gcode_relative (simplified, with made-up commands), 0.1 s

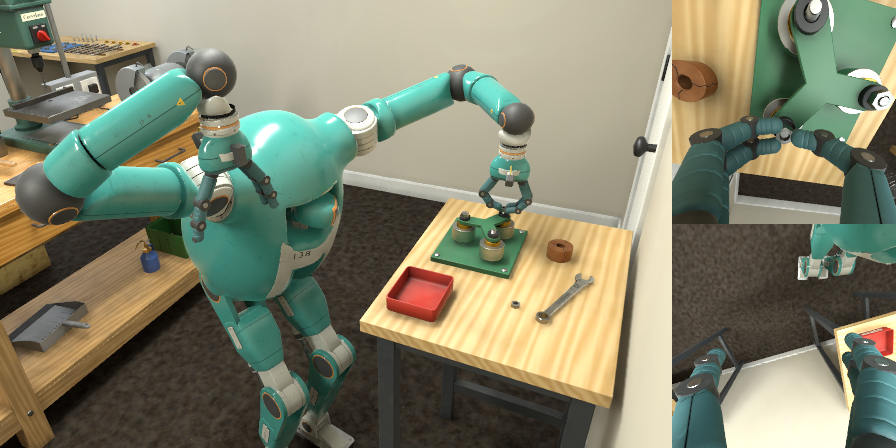R 281 -299 1161, 0 0 -100, 0 100 0, 126, tips 0 -75 146, 12 74 147, -12 74 147. L 445 358 937, -2 1 -100, -92 -40 1, 8, tips 0 15 129, 12 -10 131, -12 -10 131. Base. Camera 957 -748 1591, -61 62 -50, 73 68 -5

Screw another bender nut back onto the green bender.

T2 G91 G1 X0.1 Y-0.1 Z-0.5 A-0.2 B0.0 C-12.8 S0.0
